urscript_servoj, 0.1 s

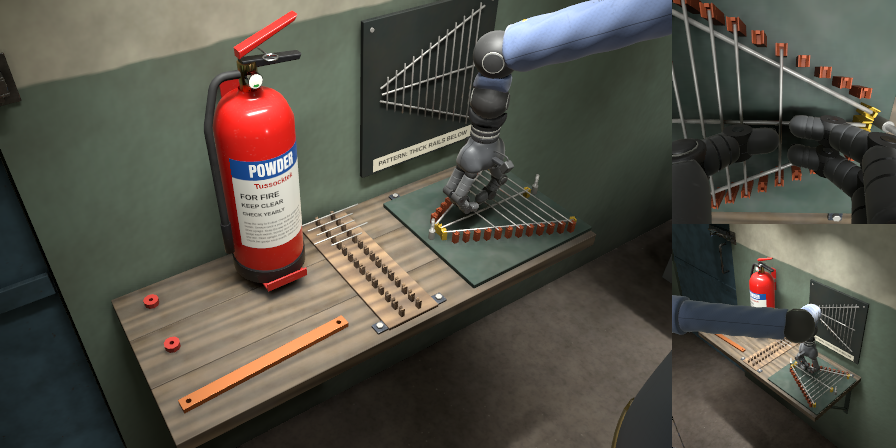R joints 62 94 -89 96 -64 -1 40, 455 -821 57, 0 1 -100, 62 79 0, 8, tips 0 -16 158, 15 14 160, -15 14 160. Torso joints 726. Base. Camera 289 333 925, 31 -71 -63, -92 -39 -2
servoj([1.0898, 1.6334, -1.5510, 1.6717, -1.1087, -0.0167, 0.6986])
rq_move(242)
set_thumb([0.000, -0.016, 0.158])
set_index([0.015, 0.014, 0.160])
set_middle([-0.015, 0.014, 0.160])
set_torso([0.726])
set_base([0.000, 0.000, 0.0000])

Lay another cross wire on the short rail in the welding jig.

servoj([1.1010, 1.6300, -1.5353, 1.6786, -1.1151, -0.0008, 0.8169])
rq_move(240)
set_thumb([0.000, -0.017, 0.158])
set_index([0.015, 0.015, 0.160])
set_middle([-0.015, 0.015, 0.160])
set_base([0.000, 0.000, 0.0001])
